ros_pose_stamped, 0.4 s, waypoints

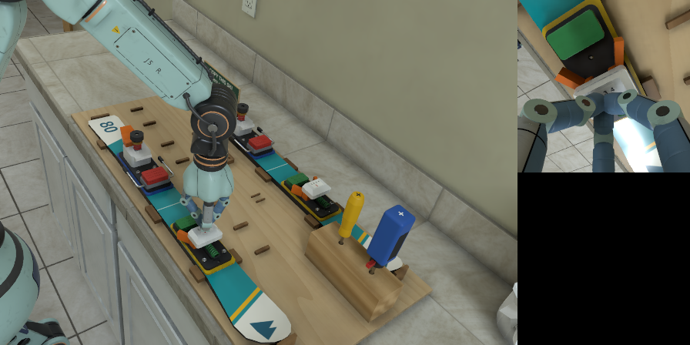R 351 -224 93, 0 0 -100, 52 -86 0, 0, tips 0 -6 144, 5 3 144, -5 3 143. Base. Camera -25 -763 750, 53 58 -62, 80 -59 13
pose: {position: {x: 0.3513, y: -0.2239, z: 0.0934}, orientation: {x: -0.964, y: -0.268, z: 0.000, w: 0.002}}
gripper: {position: 0.0000}
thumb: {thumb_x: 0.0000, thumb_y: -0.0061, thumb_z: 0.1436}
index: {index_x: 0.0049, index_y: 0.0032, index_z: 0.1435}
middle: {middle_x: -0.0054, middle_y: 0.0030, middle_z: 0.1434}
base: {forward: 0.0000, left: 0.0000, turn_left: 0.000}

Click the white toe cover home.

pose: {position: {x: 0.3414, y: -0.2097, z: 0.1074}, orientation: {x: -0.952, y: -0.305, z: 0.000, w: 0.002}}
thumb: {thumb_x: 0.0000, thumb_y: -0.0133, thumb_z: 0.1438}
index: {index_x: 0.0071, index_y: 0.0043, index_z: 0.1419}
middle: {middle_x: -0.0075, middle_y: 0.0041, middle_z: 0.1416}
base: {forward: -0.0001, left: 0.0005, turn_left: 0.000}
